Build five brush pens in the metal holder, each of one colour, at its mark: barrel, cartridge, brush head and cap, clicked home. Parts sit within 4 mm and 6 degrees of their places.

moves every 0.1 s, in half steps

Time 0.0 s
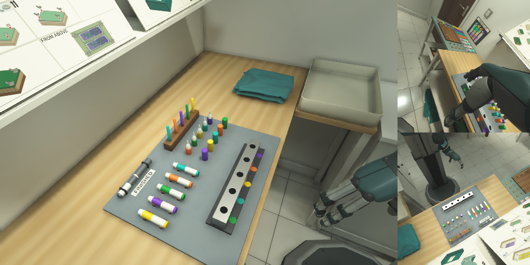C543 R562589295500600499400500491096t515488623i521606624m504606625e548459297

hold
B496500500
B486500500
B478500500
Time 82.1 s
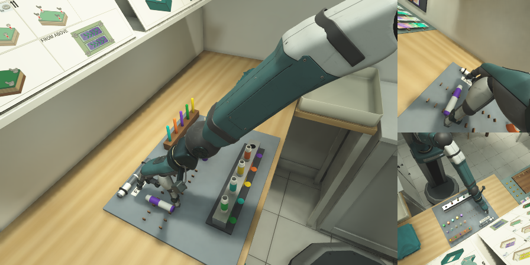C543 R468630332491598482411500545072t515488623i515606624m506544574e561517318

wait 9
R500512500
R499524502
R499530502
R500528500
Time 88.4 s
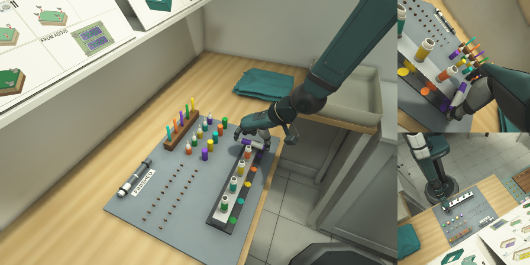C543 R536628375506599513411499545058t515497625i515595626m506545563e587495338

R500496500t500499500i500502500
Rt500497500i500504500
R500494500t500494499i500506499m500500501
R500480500t500493498i500507498m500499505
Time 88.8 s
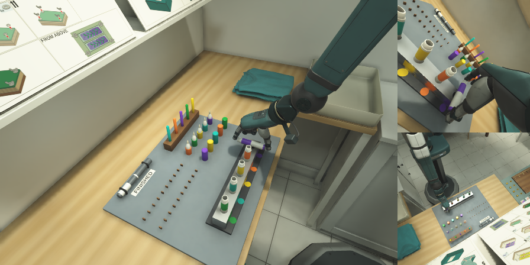C543 R536627375506599513411499545066t515492624i515601625m506545563e588494338

R500470500t500495499m500498507
R502470501m500499508
R502476501m500500506
R500488500m500501504
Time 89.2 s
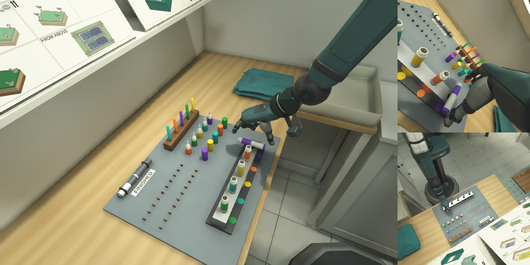C543 R536621375506599513411499545071t515488623i515605624m506543572e591490336

hold
R500500500
Rm500500501
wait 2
R500500504492510502500t500504501i500493502
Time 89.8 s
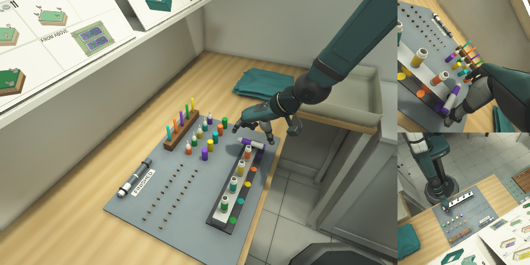C543 R536621375506599513411499545071t515488623i515605624m506544574e591490335

R497498508483522501500t500511501i500482502
R496498510474532500500t500514501
R497498512469540499500t500513500i500489500
R498498515468544498500t500511500i500491500
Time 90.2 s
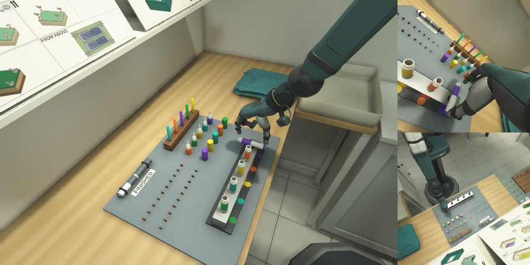C543 R535621376506600494422508562049t515502624i515588626m506544574e592490337

R496498514469546497500t500512500i500490500
R497498512469546497500t500513500i500489500
R497500512470546495500t500511500i500489500
R499502513473546494500t500510500i500494500
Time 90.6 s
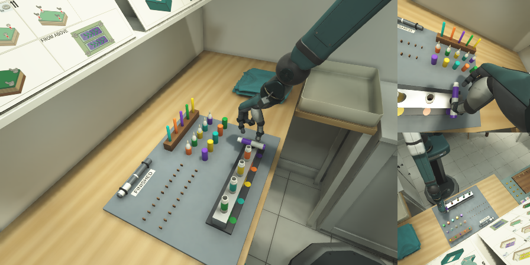C543 R534621378503595470447527581028t515516624i515575626m506544574e591492339

R499504513474546493500t500508500i500494500
R500504512474548493500t500501500i500494499
R498506511477548492500t500502500i500497500
R498508511478548490500t500503499i500495499
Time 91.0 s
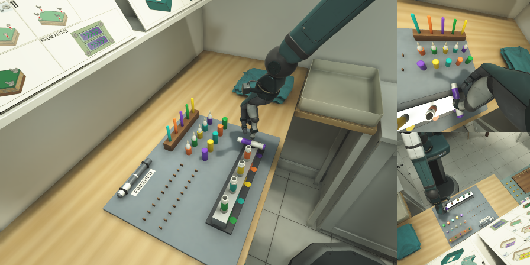C543 R534621380494588453479544587020t515521625i515569625m506544574e589495342

R499510509479548489500t501509498i501492498m500500497
R499510509480550487500t500501500i500501500m500499500
R499510509481550485500m500500501
R499508509485546486500
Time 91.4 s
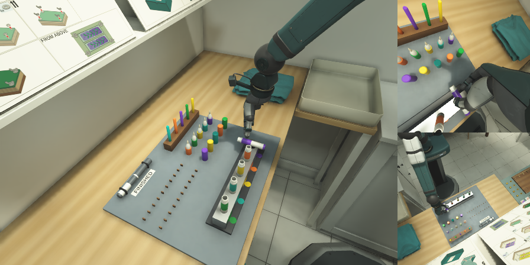C543 R533623381483582445515558580015t515525624i515567625m506543574e587500345

R498508506487540487500
R500504504490530489500
R498504503494518494500
R499502502498508496500
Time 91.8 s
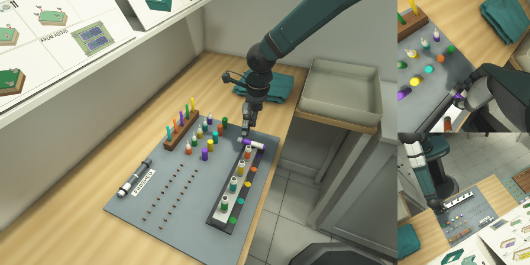C543 R532624382476579444537561570018t515524624i515569625m506544574e585503347

hold
R500500500500500500500
hold
hold
R497510493
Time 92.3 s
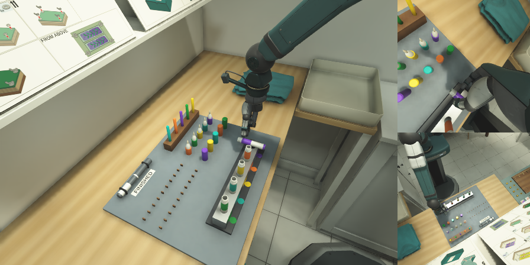C543 R532625382476579443538561570018t515524624i515569625m506544574e585504347

R493520488500498500500
R491522487
R495518490500498500500
R498510492500498500500
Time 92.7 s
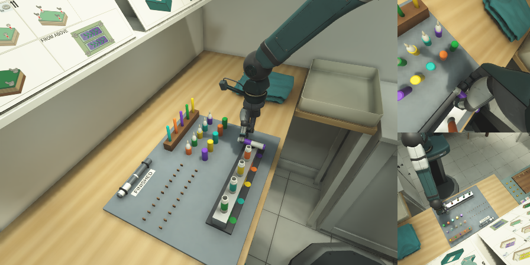C543 R531629380477579443537561570018t515524624i515569625m506544574e583506347

hold
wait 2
Rt500506500i500495500
hold
Ri500495500
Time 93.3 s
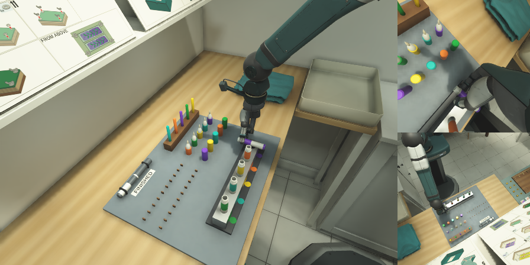C543 R531629379477579443537561570012t515528624i515566626m506544574e582506347

Rt500505500i500495500
Ri500495500
Rt500504500i500494500
Rt500501500i500498500
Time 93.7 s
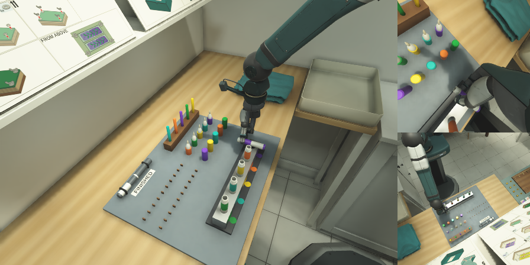C543 R531629379477579443537561570006t515531625i515562626m506544574e582506347

Rt501505498i501494498m500500499
Rt501511496i502490496m500500497
Rt501514495i502488495
R501492498502500504500t501513496i502489496m500500497
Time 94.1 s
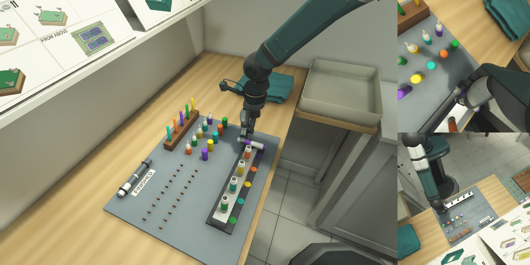C543 R531629379477579443537561570004t515532624i516560625m506544572e582506347

R504474498508502510500m500500497
R508462495518504521500m500500497
R513462491527506532500m500500497
R515468488534506540500
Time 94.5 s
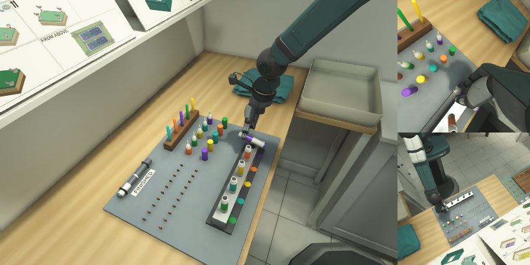C543 R532623379465581453530557576004t515533624i516560625m506544569e588496343

R515470488534506543500m500500497
R514472490534506543500
R515474491534506543500
R514478490533506545500m500500497
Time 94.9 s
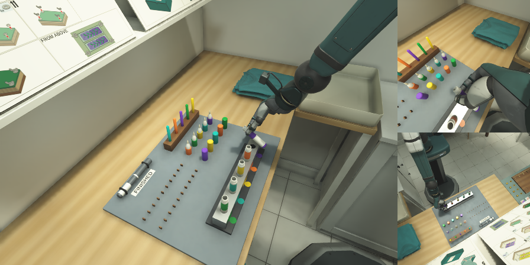C543 R534617377438575475517544588004t515533624i516560625m506544566e595488337

R514480490533506545500
R511486490533506545500
R511490490532506547500m500501498
R510496492532504547500
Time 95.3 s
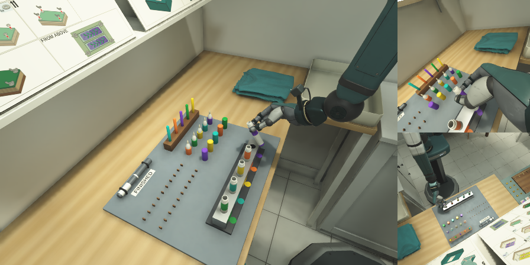C543 R536612376416554493510526596004t515533624i516560625m507544563e591492340

R510502492532504547500
R510508492530504545500
R509512494529502544500
R506512494524502537500
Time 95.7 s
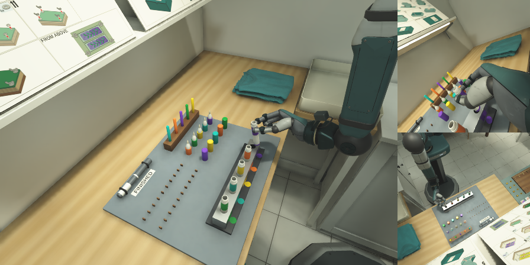C543 R538612375403526504506507600005t515533624i516560625m507545562e580511350

R505512496516500527500
R504508498509500515500
hold
hold
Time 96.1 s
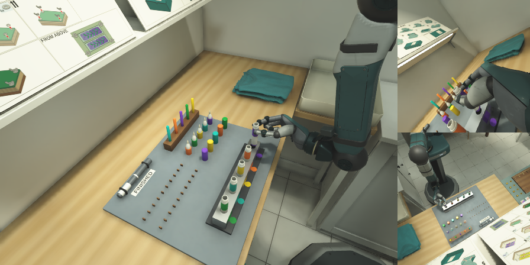C543 R539613374401513506506500600005t515533624i516560625m507545562e576522353

hold
R501506503496500507500
R502510501492502512500
R502512501
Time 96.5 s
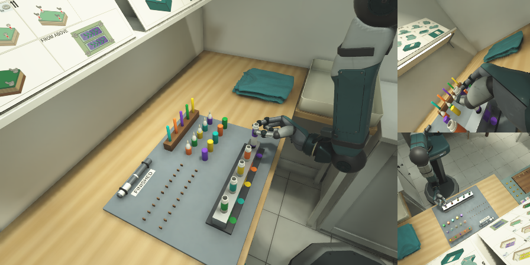C543 R539614374401509506507503600005t515533624i516560625m507545562e575525354

R502512501497500505500
R502514501
R500518500t502513496
R500524500
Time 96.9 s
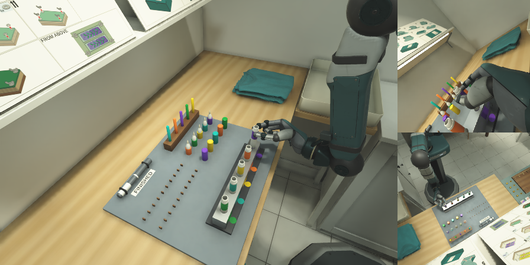C543 R539617374400507507507505600005t515533624i516560625m507545562e574529355

R500528500
R502528501
R502524501
R500516500
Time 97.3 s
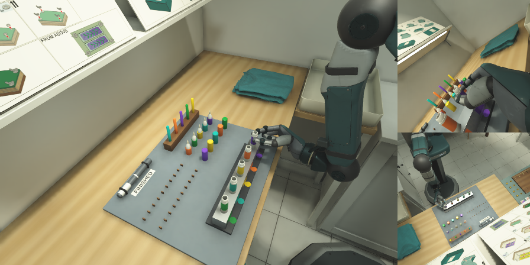C543 R539622374400507507507505600005t516533624i516560625m507545562e573535356

R500506500
hold
hold
Rt501510498i501492498
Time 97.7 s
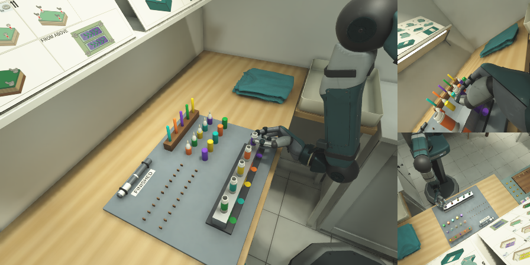C543 R539623374400507507507505600005t516533624i516560625m507545562e573535356

R500498500t500503499i500497499
R500496500t500499500i500501500
R499492502t500497500i500503500
R499474502
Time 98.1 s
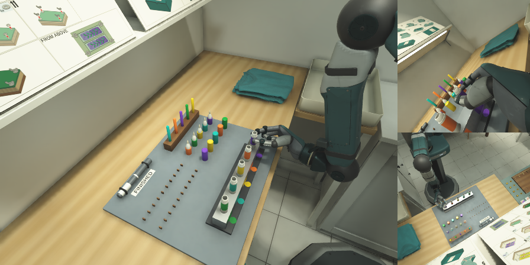C543 R539622374400507507507505600008t516530624i516562625m507545562e573534356

R498454503502500497500
R485450512507498485500t500499500i500501500m500499503
R469460523512496474500t500499500i500501500m500499506
R460476529513496468500i499502500m500499504
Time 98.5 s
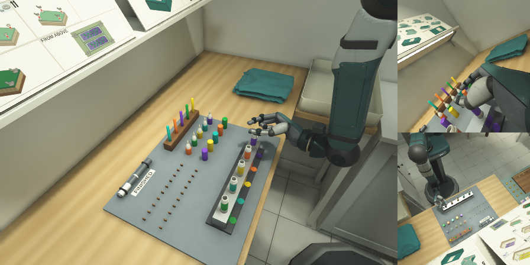C543 R535613378402519506506498600010t516529624i516564625m507544566e577521353

R457486530514494464500m500499507
R456492531514492464500t499499500m500501504
R456494531514492464500m500501504
R458494532514490464500m500500502
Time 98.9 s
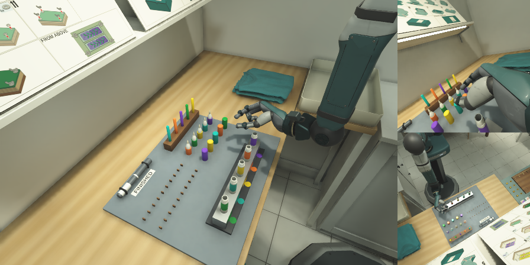C543 R526613384410543504498487599011t515529624i515566625m507544571e581510349

R458494532514488464500m500499503
R456494531514488464500m500500502
R456494531514486464500m500500502
R456494531513486465500
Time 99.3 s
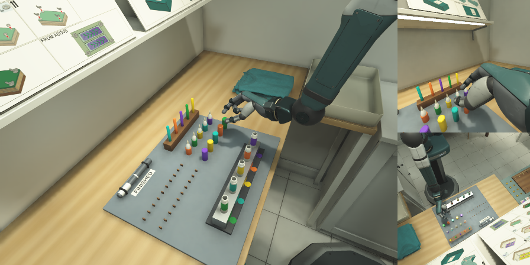C543 R517612391424565501484479597011t515528624i515566625m507544574e584503346

R456494531511484464500
R456494531513484465500
R458494532512482467500
R458496532512482467500
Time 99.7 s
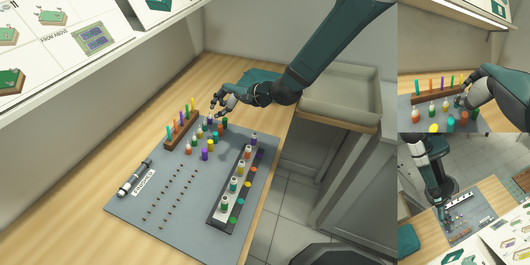C543 R508612397442582499467477592011t515528624i515566625m507543574e584501344

R456496531512480467500
R456498531510480469500
R456498531510478469500
R455496530510478469500
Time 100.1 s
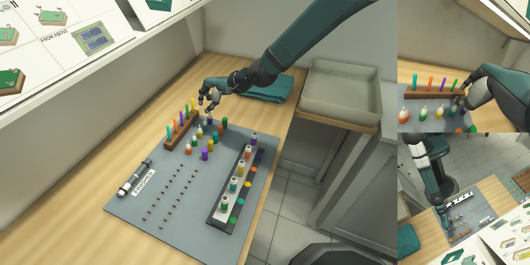C543 R499612404463593499448480583011t515528624i515566625m507543574e582504345

R455496530509476470500
R455496530509476470500
R457500530507476471500
R457500530508476472500
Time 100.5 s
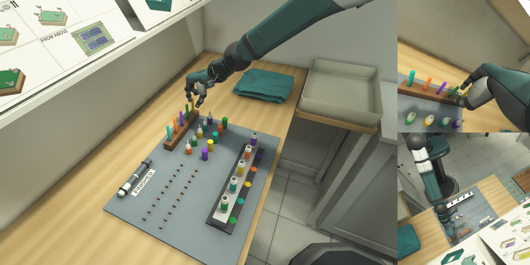C543 R491612410484599500431489571011t515528624i515566625m507543574e578511347

R458500528506476475500
R467498522506480480500
R480498513503486488500
R491498506502494494500
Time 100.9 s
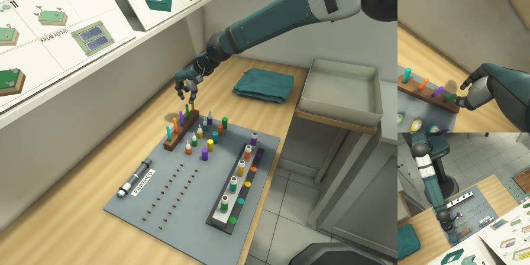C543 R485612414497600502421496562011t515528624i515566625m507543574e574520349

R496500502501498498500
R499500502
hold
R502502501
R500514500
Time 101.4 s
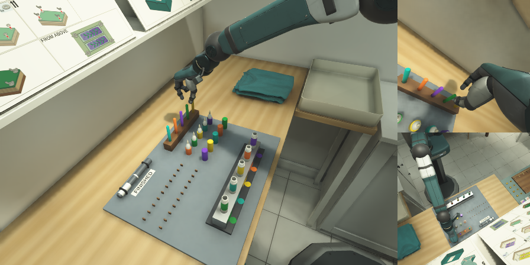C543 R485612414497600502421496561011t515528624i515566625m507543574e574521350

R500530500
R500540500
R502542501
R500534500
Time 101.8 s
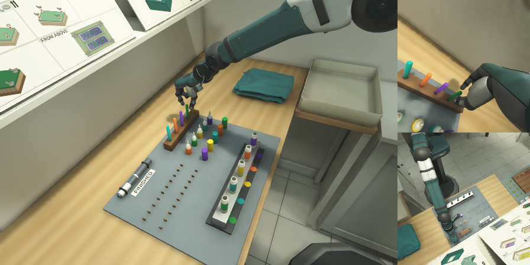C543 R485619414497600502421496561011t515528624i515566625m507543574e573525351

R500526500
R500512500
hold
R500500500
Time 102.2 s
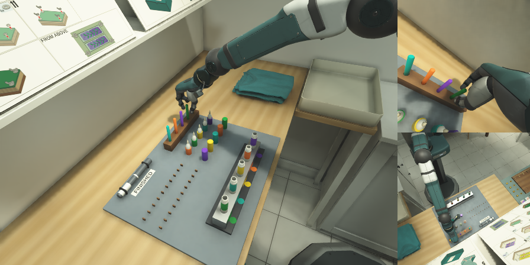C543 R485623414497600502421496561011t515528624i515566625m507543574e572527351

hold
Rt500504500i500495500
hold
Rt500504500i500495500
Rt500504500i500495500
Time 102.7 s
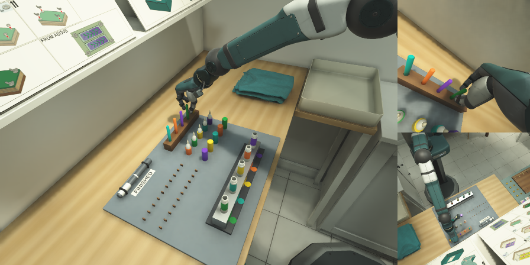C543 R485623414497600502421496561005t515532624i515561625m507543574e572528351

Ri501495500
Rt500503500i501495500
Rt500504500i501495500
Rt500501499i500498499
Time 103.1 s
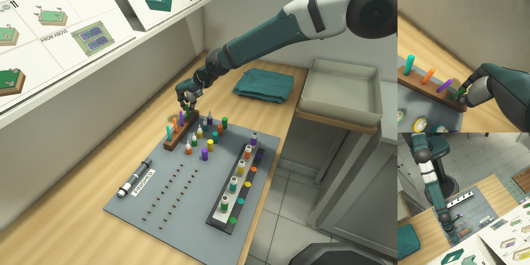C543 R485623414497600502421496561001t515535624i516557626m507543574e572528351

Rt501505498i501494497m500500498
Rt501508497i501492496m500500497
R500496500m500500497
R500474500i501493498m500500497
